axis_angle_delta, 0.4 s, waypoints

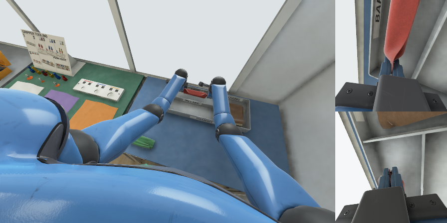R 731 -105 68, 34 0 -94, -94 0 -34, 7. L 730 107 67, 34 0 -94, -94 0 -34, 7. Base. Camera 96 20 805, 49 15 -86, 29 -96 0

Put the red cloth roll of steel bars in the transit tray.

right position: -0.1 0.0 -1.8; rotation: -0.26 -0.80 -0.54 0.1; gripper: 0.7
left position: 0.0 0.0 -1.8; rotation: 0.25 -0.94 0.23 0.1; gripper: 0.4
base: 0.0 0.0 0.0
